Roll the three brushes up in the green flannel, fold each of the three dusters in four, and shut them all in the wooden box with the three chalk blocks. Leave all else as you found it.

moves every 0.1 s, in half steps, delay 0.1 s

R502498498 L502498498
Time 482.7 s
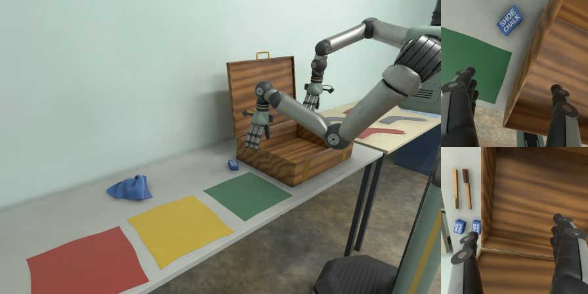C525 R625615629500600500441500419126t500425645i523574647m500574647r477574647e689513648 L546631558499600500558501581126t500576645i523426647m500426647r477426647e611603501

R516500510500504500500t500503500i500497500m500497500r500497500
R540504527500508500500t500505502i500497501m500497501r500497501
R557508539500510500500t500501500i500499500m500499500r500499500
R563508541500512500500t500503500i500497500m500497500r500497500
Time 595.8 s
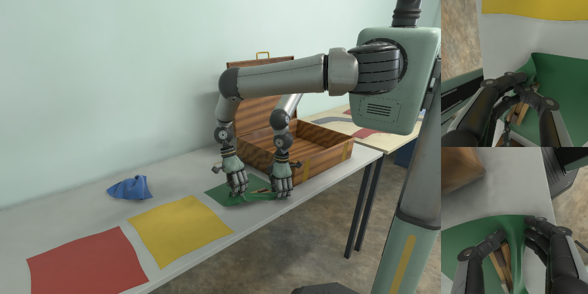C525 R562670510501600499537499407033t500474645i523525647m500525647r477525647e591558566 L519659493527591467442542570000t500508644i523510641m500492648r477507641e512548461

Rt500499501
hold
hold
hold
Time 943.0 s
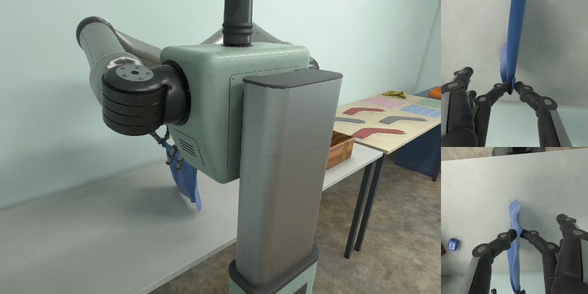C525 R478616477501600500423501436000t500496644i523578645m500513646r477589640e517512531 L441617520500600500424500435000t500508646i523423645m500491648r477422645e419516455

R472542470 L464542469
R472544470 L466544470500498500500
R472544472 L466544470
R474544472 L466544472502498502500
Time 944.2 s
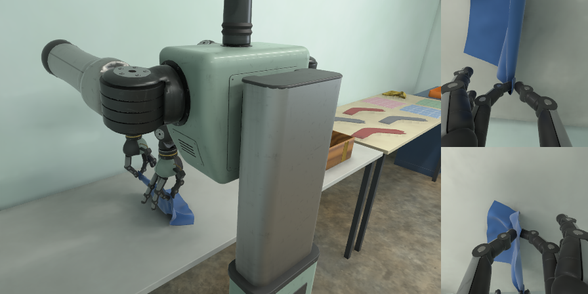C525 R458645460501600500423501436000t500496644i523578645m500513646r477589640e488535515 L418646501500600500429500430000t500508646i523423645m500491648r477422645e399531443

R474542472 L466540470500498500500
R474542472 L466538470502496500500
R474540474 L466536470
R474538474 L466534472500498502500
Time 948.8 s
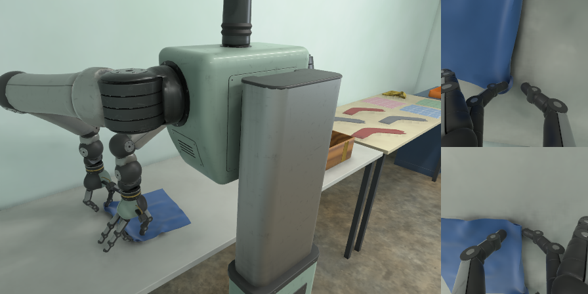C525 R433665440499600500423500436029t500476645i523603629m500522647r477603629e476563491 L390664477500600500434500425024t500522645i523400631m500480646r477397629e382545420

R512462506t500499500m500501500 L508458508t500502500m500498500
R520462510t500496500m500504500 L516460516t500505500m500496500
R526460516t500499500m500501500 L524462526500502500500t500502500m500499500
R532460518t500496500m500504500 L532464532500504500500t500505500m500495500
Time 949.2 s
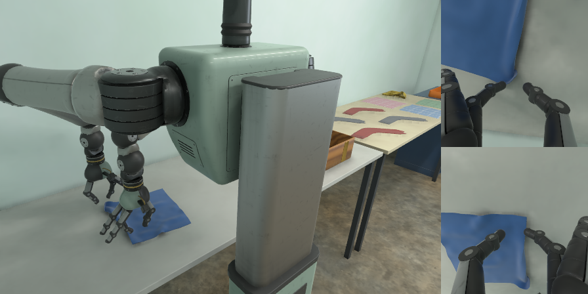C525 R436658442499600500423499436033t500474645i523603629m500525647r477603629e477559494 L392656480500600501434500425030t500525645i523400631m500477647r477397629e382541420

R536460519t500499500m500501500e515472536 L539464537500504500500t500502500m500498500
R536460519t500496500m500504500e512458534 L539464537t500504500m500495500
R536460521t500499500m500500499e510450530 L537464537500502502500t500501500m500499500
R534462522t500496500m500504500e514454532 L537464535500504502500t500505500m500496500
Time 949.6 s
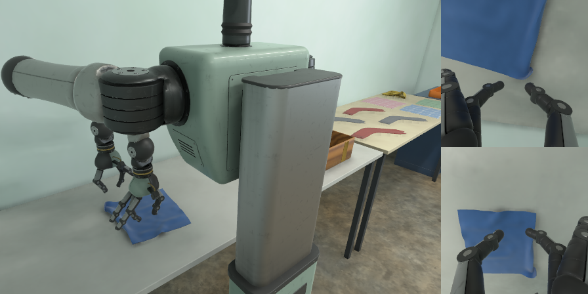C525 R444649447499600500423499436039t500471645i523603629m500528647r477603629e480550504 L401648489499600501432500427038t500528645i523400631m500473647r477397629e386537428

R536460521t500499500m500501500e514454528 L537464537t500502500m500499500
R536460519t500496500m500504500 L537464537498502500500t500505500m500495500
R534464518t500493500m500506500e514444522 L537466535t500507500m500493500
R524478512t500492500m500508500e508452514 L524480520500502500500t500508500m500492500
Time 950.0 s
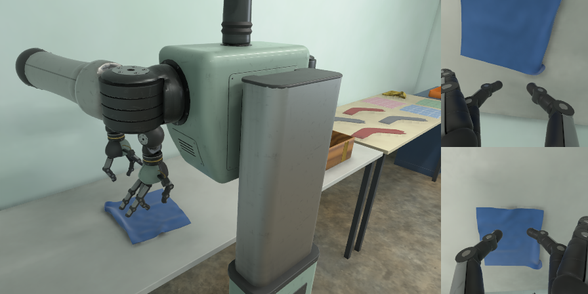C525 R450641450499600500423499436043t500469645i523603629m500530647r477603629e483543508 L407641496499600500431499428044t500531645i523400631m500470647r477397629e390534433

L510490506
hold
hold
hold
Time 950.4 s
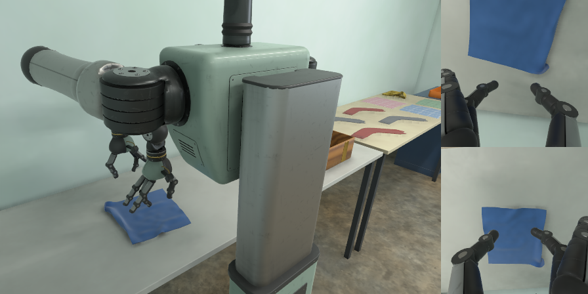C525 R452640452499600500423499436057t500462645i523603629m500537647r477603629e484537509 L409640498499600500430500428057t500538645i523400631m500464647r477397629e392533435

hold
hold
R502498500 L504498502
R502498500
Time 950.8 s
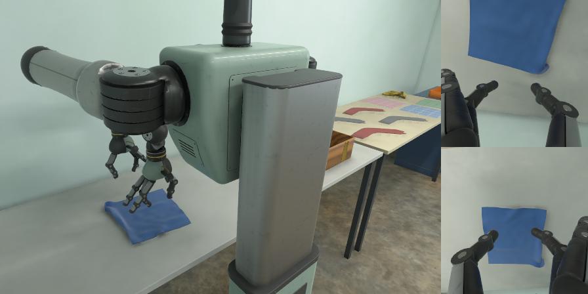C525 R452640452499600500423499436057t500462645i523603629m500537647r477603629e484537509 L409640498499600500430500428057t500538645i523400631m500463647r477397629e392533435

hold
hold
R494526496498504500500 L506526500500508500500
R484552490498510500500 L510552500500518498500
R480562490498512502500 L510562500500522498500e512534518
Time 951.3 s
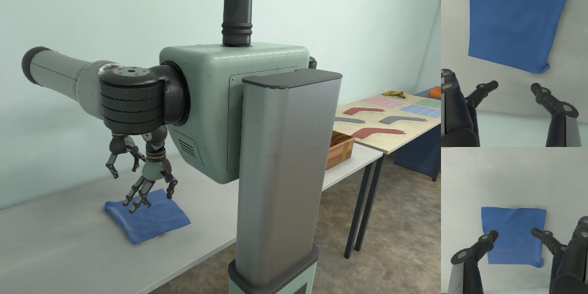C525 R451642451499600499422499437057t500462645i523603629m500537647r477603629e483539509 L409642498499600500429500430057t500538645i523400631m500463647r477397629e392534436

R480560490498512502500e496524494 L508558500502520500500e514528518
R486556492500510502500e494540486 L510556500502520500500
R490552490500510502500e496548486 L510550500500518498500
R492546494e498540488 L508544500500510500500
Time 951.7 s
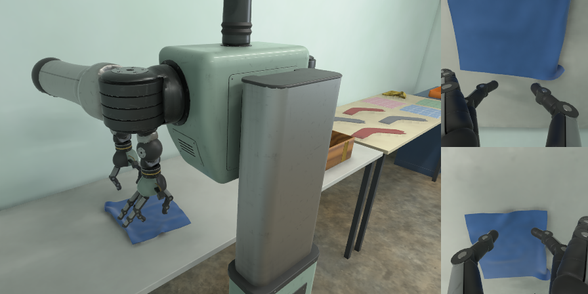C525 R447657449499600498417498444057t500462645i523603629m500537647r477603629e481550504 L411657498501600500417501444057t500538645i523400631m500463647r477397629e395543440

R494540496e504542494 L506538500
R498536498e510552498 L504536498
R502532500 L502530500
R502518500 L504516500
